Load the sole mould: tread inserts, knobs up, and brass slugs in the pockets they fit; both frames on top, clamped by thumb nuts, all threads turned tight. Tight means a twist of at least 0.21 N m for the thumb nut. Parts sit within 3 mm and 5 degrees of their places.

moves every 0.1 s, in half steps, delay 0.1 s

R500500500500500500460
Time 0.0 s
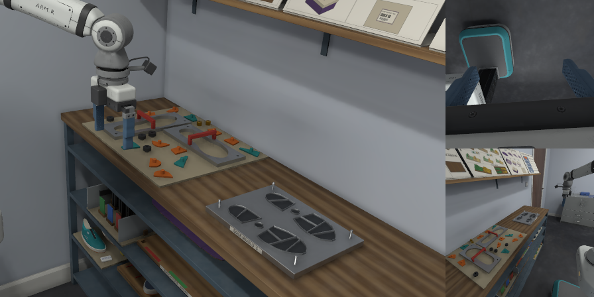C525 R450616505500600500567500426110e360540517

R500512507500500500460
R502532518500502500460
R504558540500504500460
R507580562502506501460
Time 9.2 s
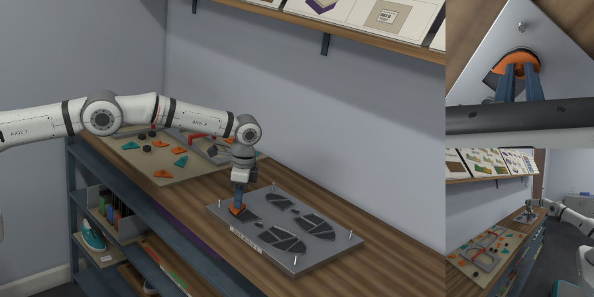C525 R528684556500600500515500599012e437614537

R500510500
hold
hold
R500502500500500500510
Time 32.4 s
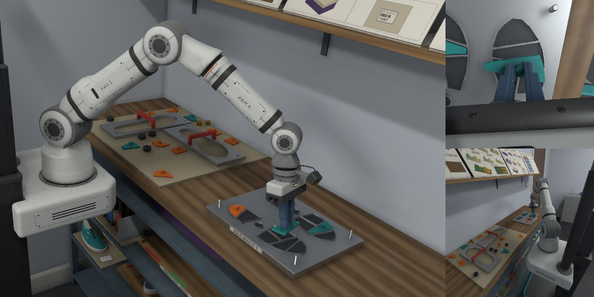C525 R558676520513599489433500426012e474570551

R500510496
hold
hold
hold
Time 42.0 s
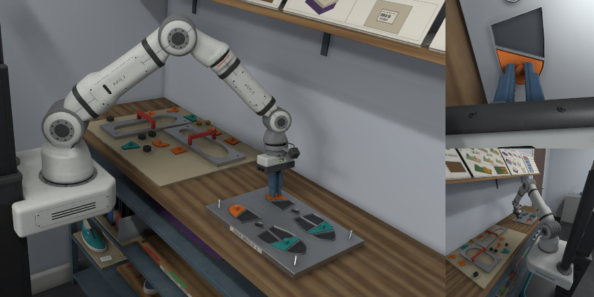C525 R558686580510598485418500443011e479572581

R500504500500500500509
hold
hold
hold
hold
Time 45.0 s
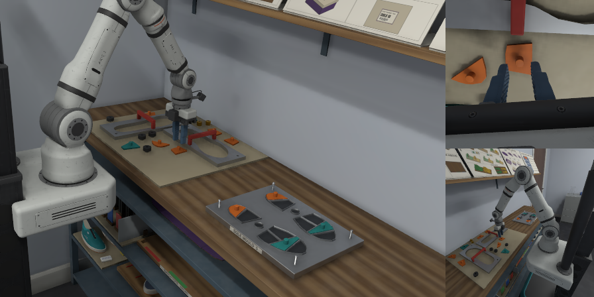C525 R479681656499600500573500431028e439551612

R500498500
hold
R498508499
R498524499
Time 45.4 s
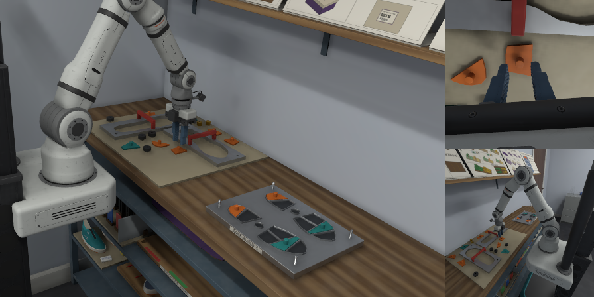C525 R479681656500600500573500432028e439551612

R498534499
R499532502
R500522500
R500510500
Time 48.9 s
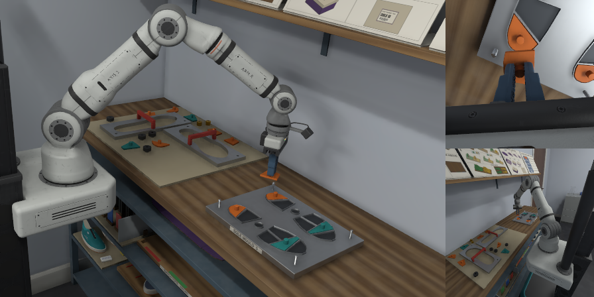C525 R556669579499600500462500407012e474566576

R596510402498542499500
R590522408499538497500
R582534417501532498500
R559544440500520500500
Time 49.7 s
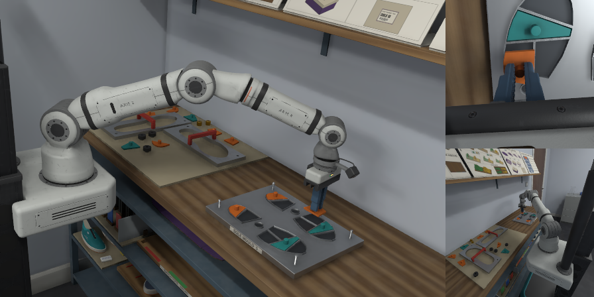C525 R584679552499600500431499428012e495597562

hold
hold
R500514500
R500528500
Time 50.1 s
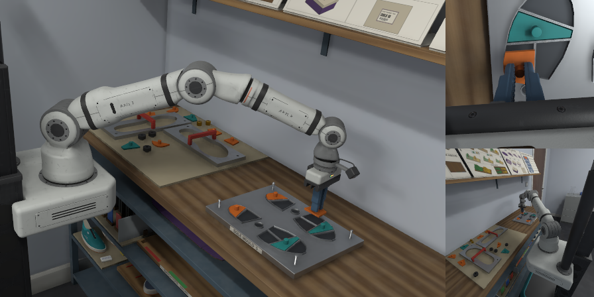C525 R584679552499600500431500428012e495597562

R500530500
R500522500
R500516500499500497500
R500516500
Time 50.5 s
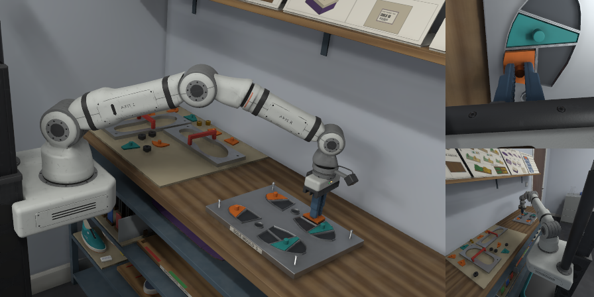C525 R584684552500600500431500428012e495599562

R500510500
hold
hold
R498502499500500500510
R498502499502500501508
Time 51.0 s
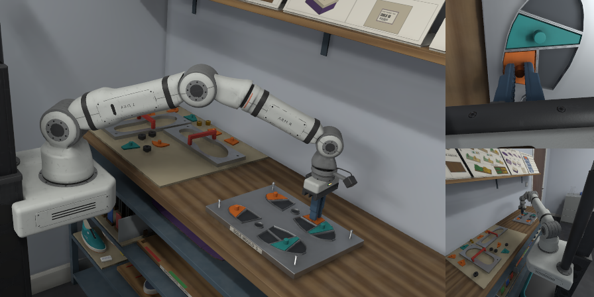C525 R584686552500600500431500428012e495599562

R500502500
R500500500500500500500
hold
hold
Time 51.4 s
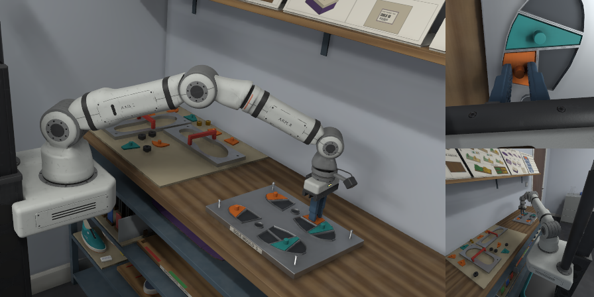C525 R584686552500600500431500428020e496600562

hold
R499476502
R497450508500498500508
R487428532500490500500
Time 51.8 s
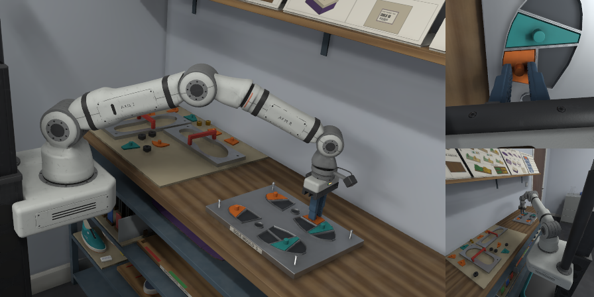C525 R584683552500600500431500428020e495599562

R474426564498482499500
R461440596498472499500
R453460614498464496500
R450480622498460496500
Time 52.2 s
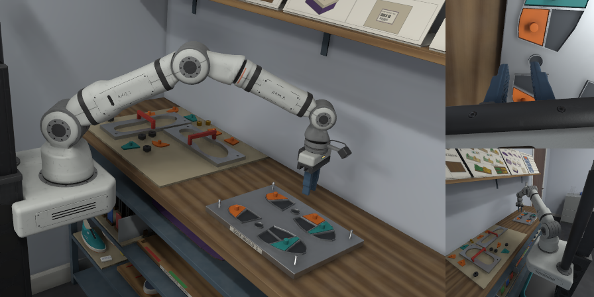C525 R578670566501600499442500418028e489586568

R451490625498460496500
R450496626498460496500
R449498624497458493500
R448498625498458492500
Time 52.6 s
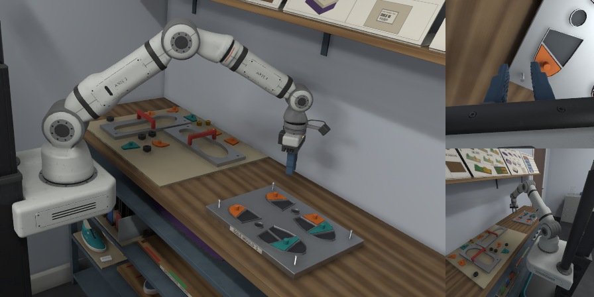C525 R566669594506600498472500404028e478571584

R448498625500460493500
R451500625500460493500
R451500625500460493500
R451500625500460493500
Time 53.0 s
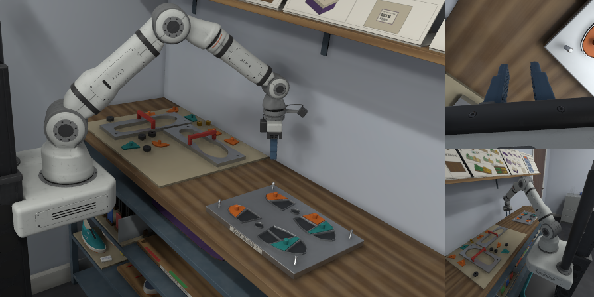C525 R556669616511599499496500400028e472567592

R448500625501460494500
R451498625503460495500
R449498624503460495500
R451500625502458497500
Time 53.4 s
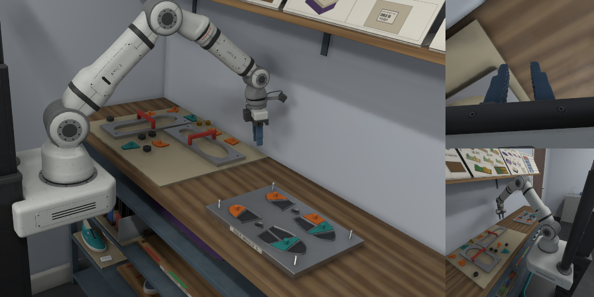C525 R546668641515599504524500403028e465564602

R448502625501458498500
R450508626501460498500
R452514623502460501500
R454530615502462501500
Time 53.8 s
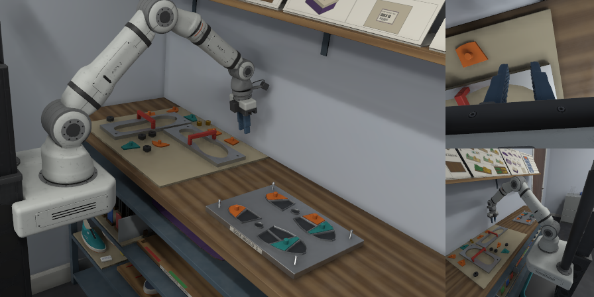C525 R535670667515598508551499414028e461565613

R461544601502464501500
R472554567500474500500
R485550535500486500500
R495532511
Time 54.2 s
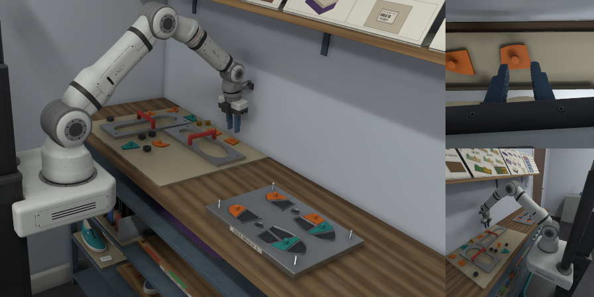C525 R527679684513599511568499427028e461571624

hold
hold
hold
hold
hold
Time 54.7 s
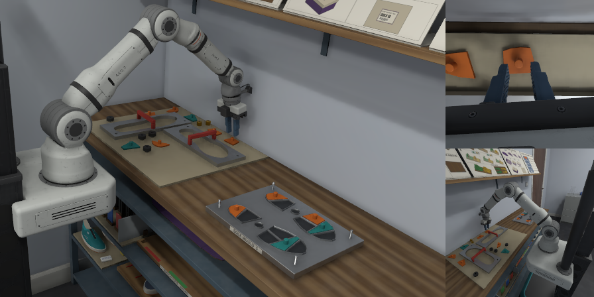C525 R527681685512599512569500428028e462573625

R499516502
R500530504
R500536504
R501526503
R500516500
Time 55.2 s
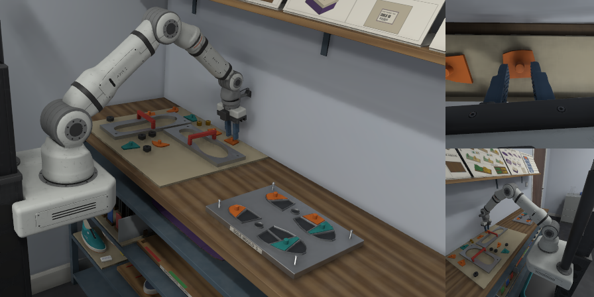C525 R527686686512599512569500428028e463576627

hold
hold
R498498499501500498472
hold
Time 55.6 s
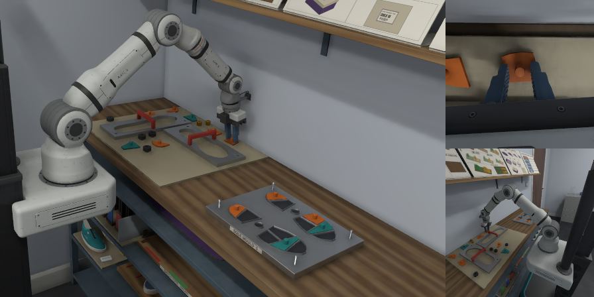C525 R527688686512599512569500428028e464577627

hold
hold
hold
hold
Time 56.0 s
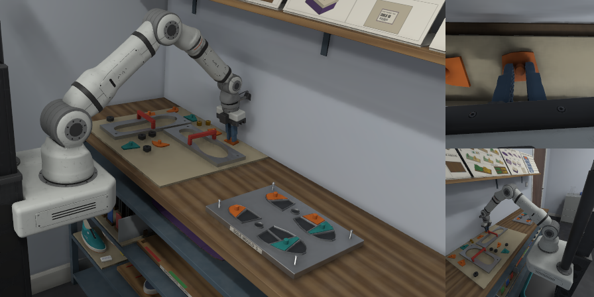C525 R527688686513598512569500428012e463576627

hold
hold
R501474498
R503448492500504500500
R504422467500524500500
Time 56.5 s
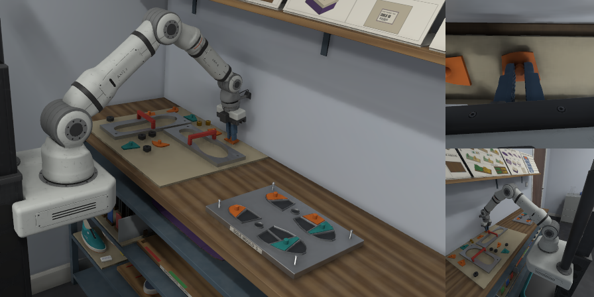C525 R527685686513598512569500427011e463576627

R505418435499546502500
R510430400499564502500
R515452377500576500500
R515476366500582500500
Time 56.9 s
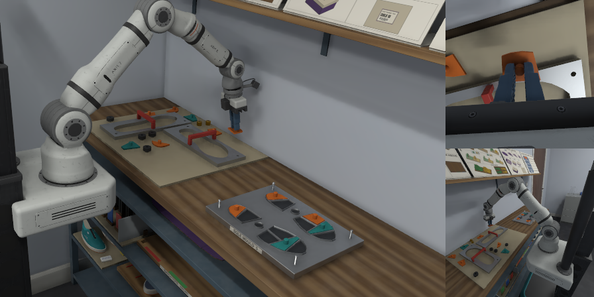C525 R529670671516598507541500409011e458566618

R515490363499582502500
R515498363499582502500
R517500362497582501500
R517500362498582499500
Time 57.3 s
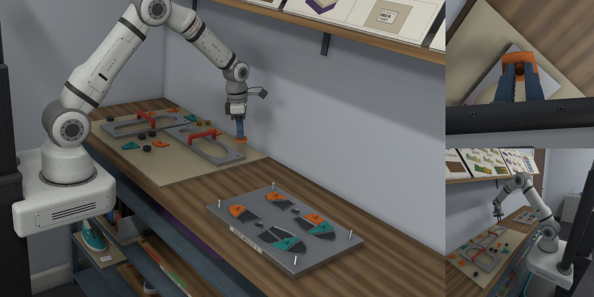C525 R533668644517599498484501401011e456559607

R516500361500582500500
R516500361500582500500
R516500361499582502500
R516502364497580501500
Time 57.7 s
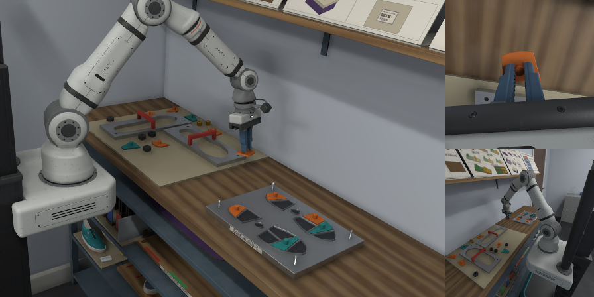C525 R537668616513599489433501426011e458556596

R516502364497580501500
R517500362497582501500
R516500361500582500500
R516500361500582500500
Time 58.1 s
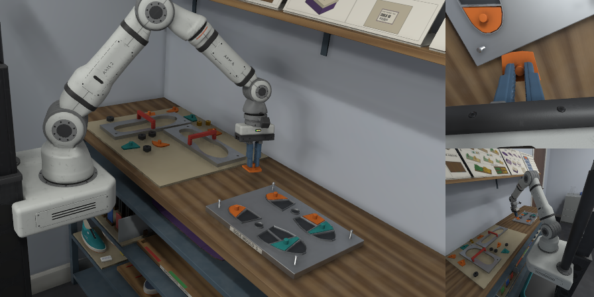C525 R540668588504599483403500474011e462557586

R515500363500580500500
R516500364497580501500
R516500364497580501500
R516504364497582501500
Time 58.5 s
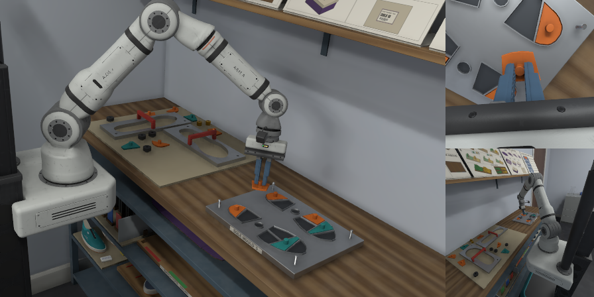C525 R544669560494599484405500530011e467561574

R518510365500580500500
R516522371500572500500
R515532382498560499500
R510542416498536499500
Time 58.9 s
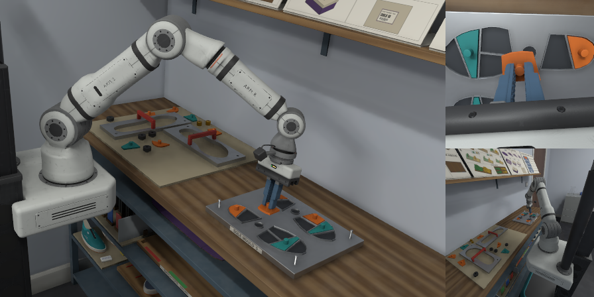C525 R548671534487599489434499575011e475569559

R503544453
R502530482
hold
hold
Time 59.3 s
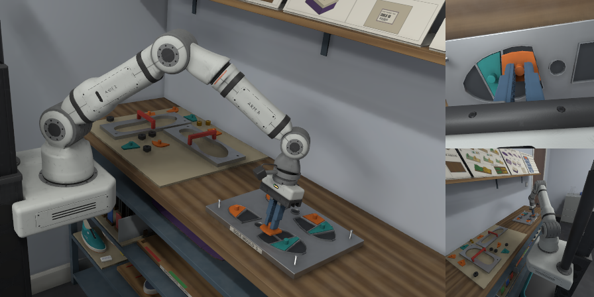C525 R549679524486599490442500582011e479576552

hold
hold
R498514499
R497528498500502500500
R497532498
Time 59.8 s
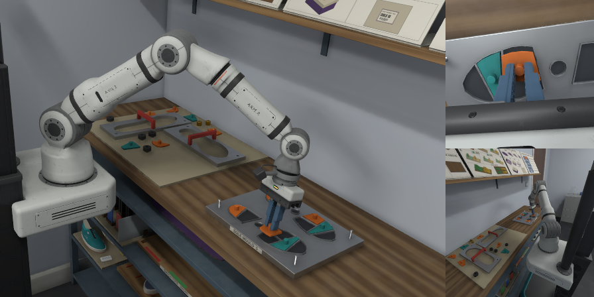C525 R549680524486599490442500581011e479576552

R498522499
R497516501
R497516501
R500512500
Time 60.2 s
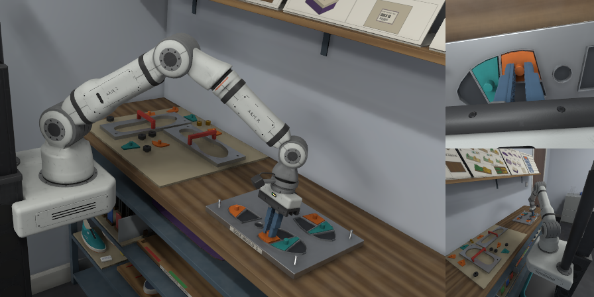C525 R549685524486599490443500582011e480578552

hold
hold
R500504500500500500510
R500504500500500500509
hold
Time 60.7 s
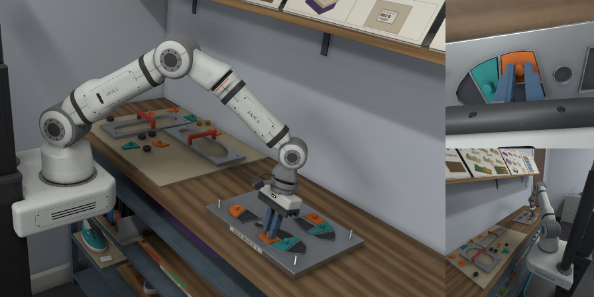C525 R549685524486599490443500582011e481578551

hold
hold
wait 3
R499478502
R496454507500498500508
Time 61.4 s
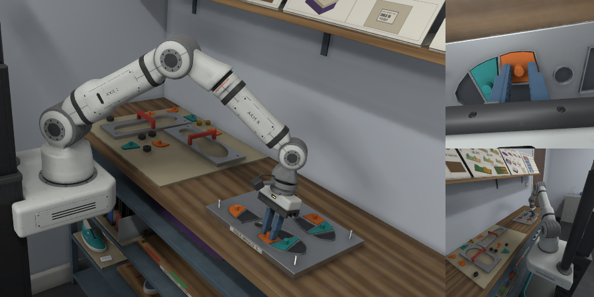C525 R549686524486599490443500582020e481579551

R483430527500492500500
R468428555500484500500
R452440585501476498500
R439460601501468498500
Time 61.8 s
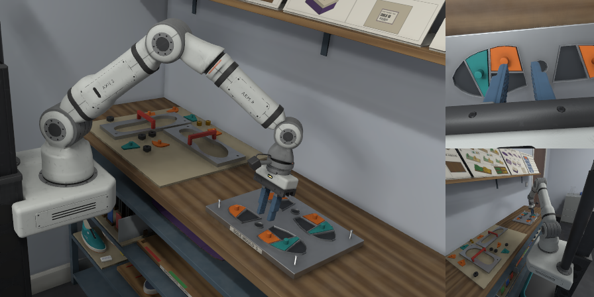C525 R544673532487599489437500577028e475570556

R434478610504464498500
R434490614504464498500
R434496614506464499500
R432498613506464499500
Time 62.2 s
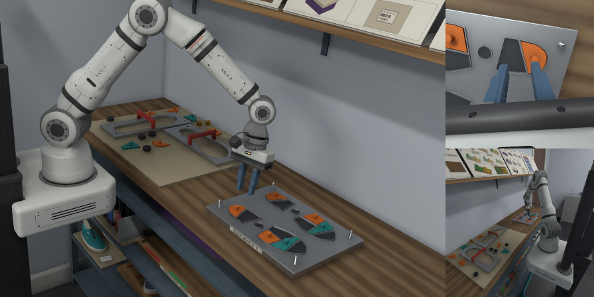C525 R531669554492599488420501560028e462557567

R432500613507464497500
R432500613507464497500
R434500614508464498500
R434500614508464498500
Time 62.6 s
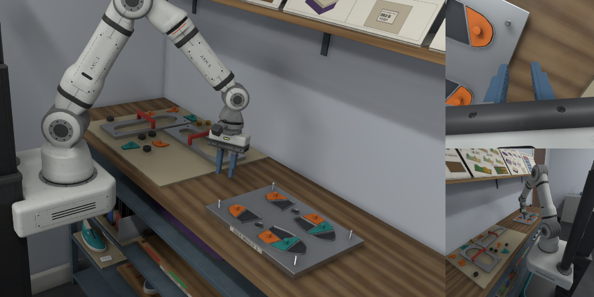C525 R516669576497599490407501537028e450549576

R434500614508464498500
R432500613507462500500
R434500614507464500500
R434500614507464500500
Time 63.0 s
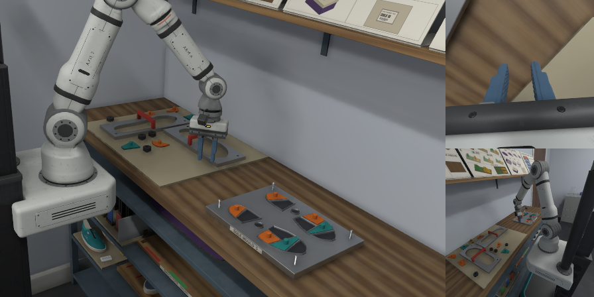C525 R502669599500600494401500512028e440545584

R435498615507464500500
R434498614508464503500
R434500614505464503500
R435502615505462503500
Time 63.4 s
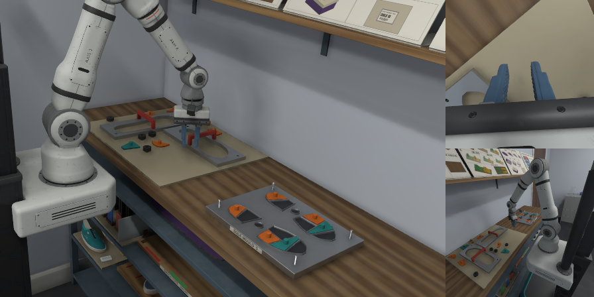C525 R488668621500600498401500487028e432543590

R434500617504462500500
R434502617504464500500
R435506615502464501500
R436516614502464501500
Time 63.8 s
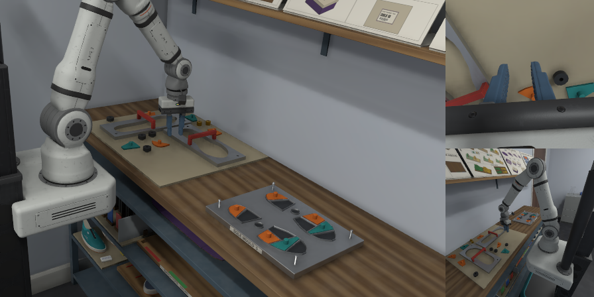C525 R474669644501600500408501462028e428543597

R441532607502466501500
R447548592502468501500
R465554563502478501500
R483550534502488501500
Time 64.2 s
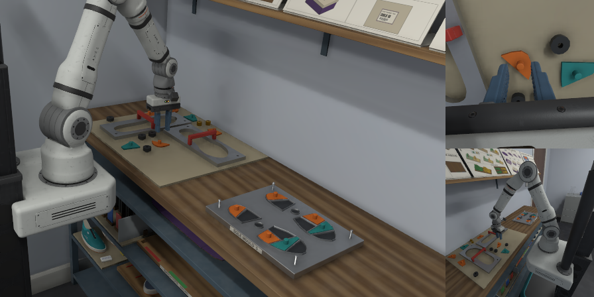C525 R462676664501600500419500441028e428547610

R494530513
R500512504
hold
hold
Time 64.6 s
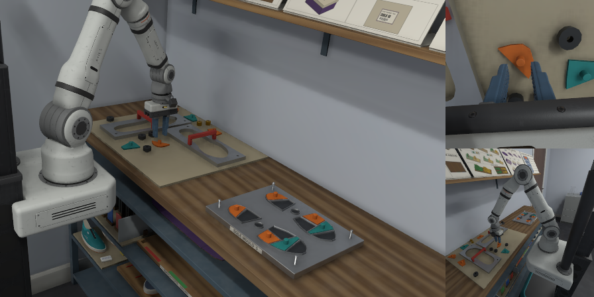C525 R461681666500600500421500439028e430550616

hold
hold
R499516502
R498532499
R498538499
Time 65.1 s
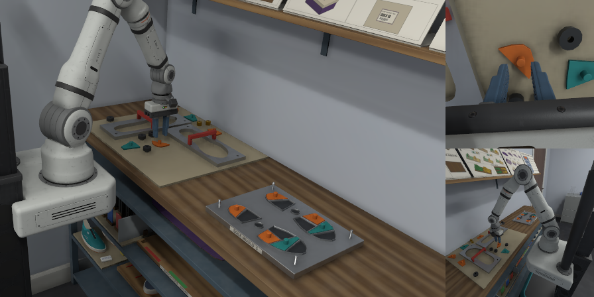C525 R461683666500600501421500439028e431552618

R500530500
R498516499
hold
hold
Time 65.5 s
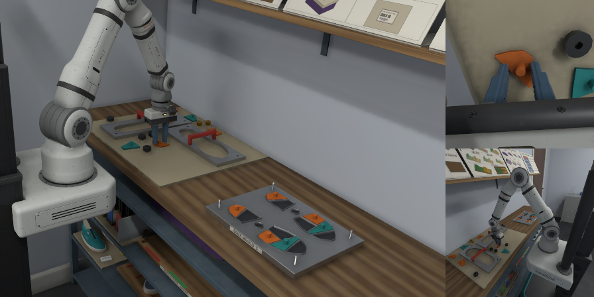C525 R460688666500600500421500439028e433553620

R500498500500500500472
hold
hold
hold
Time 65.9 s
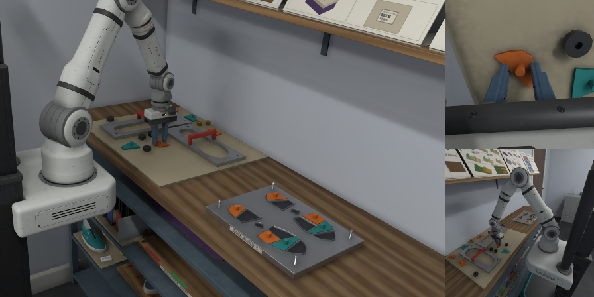C525 R460688666500600500421500439026e433553620

hold
hold
hold
hold
R501476498
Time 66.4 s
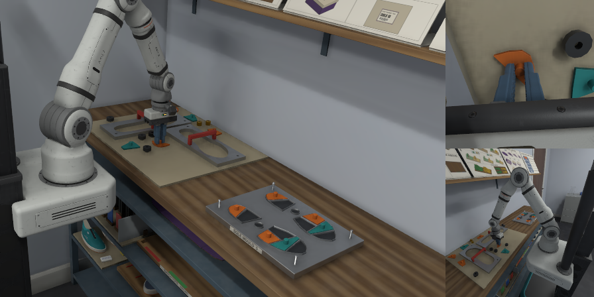C525 R460688666500600500421500439011e433553620

R505450496
R521424478500496500500
R540418454500492500500
R565430430500488500500
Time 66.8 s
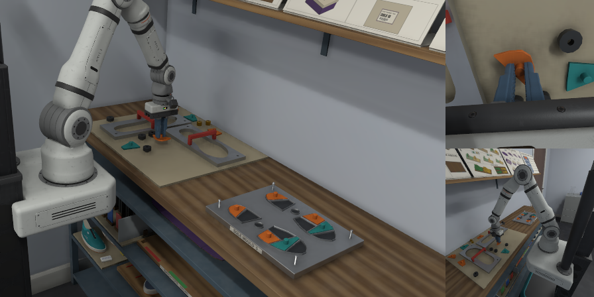C525 R462680665500600500421500438011e430550614

R578454412500486500500
R588476404497486501500
R590488401498486499500
R591496399498486499500
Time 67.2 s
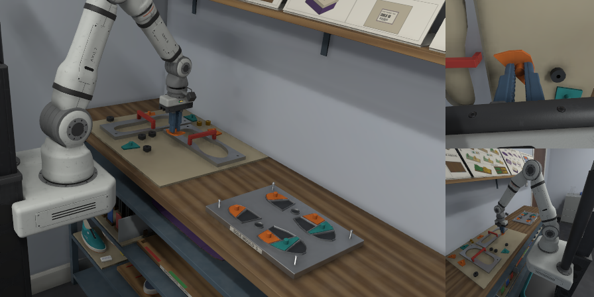C525 R477669649500600501427500432011e431545601

R591500399498486499500
R593502400498486499500
R593502400498484499500
R591502399498484499500
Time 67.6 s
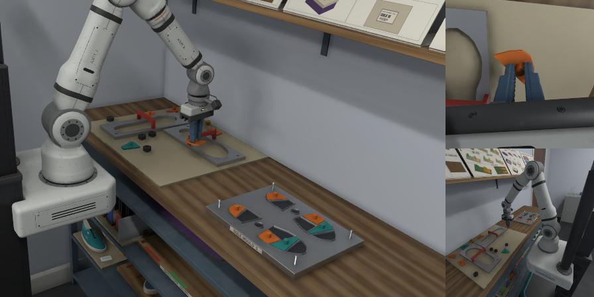C525 R496668629499600501434500425011e438546594

R591500399498486499500
R593502400498486499500
R593502400498486499500
R591502399498486499500
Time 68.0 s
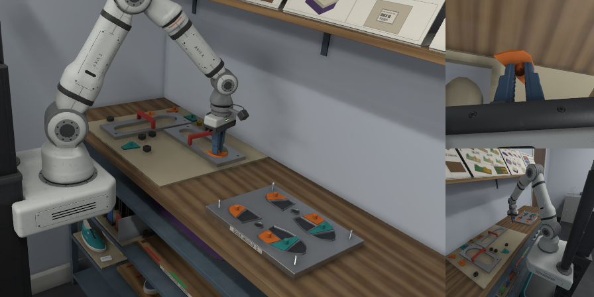C525 R515668609499600501442500418011e448549588

R591502399498486499500
R593502400499484497500
R593502400498484499500
R593502400498486499500
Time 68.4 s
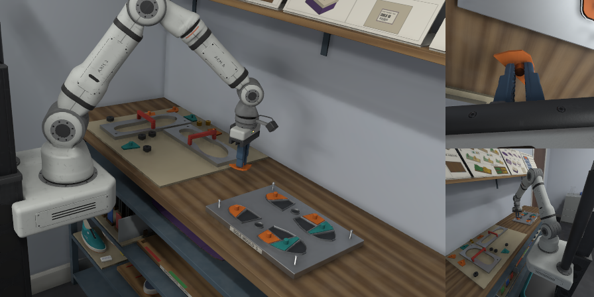C525 R533668589500600500451500413011e459555580

R593502400500486500500
R593502400501486498500
R591500399499486497500
R591500399498486499500
